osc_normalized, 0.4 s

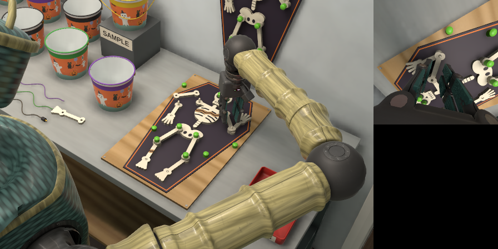R 784 33 56, 0 1 -100, -82 57 0, 28. Camera -102 -589 1057, 53 47 -70, 70 -71 5

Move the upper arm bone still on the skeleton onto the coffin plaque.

[-0.002, -0.006, -0.104, 0.000, 0.000, -0.001, 0.51]
